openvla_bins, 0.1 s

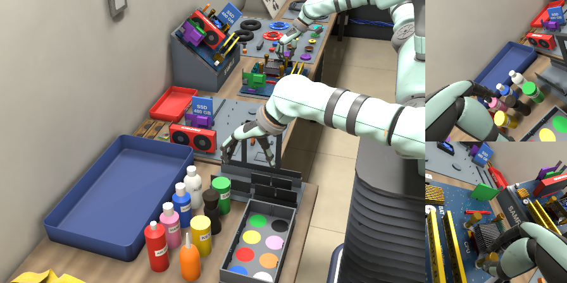R 287 -326 1763, 5 81 59, -98 15 -12, 12, tips 13 27 104, 20 50 106, 5 53 106. L 80 40 978, 9 82 57, 94 12 -33, 81, tips 13 10 103, 18 -89 104, 3 -90 105. Base. Camera 841, -4 -81 -58

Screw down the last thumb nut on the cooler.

127 128 128 130 153 148 0 129 129 128 128 127 128 128 127 128 128 128 128 128 128 128 255 128 128 128 128 128 128 128 128 128 128 128 128
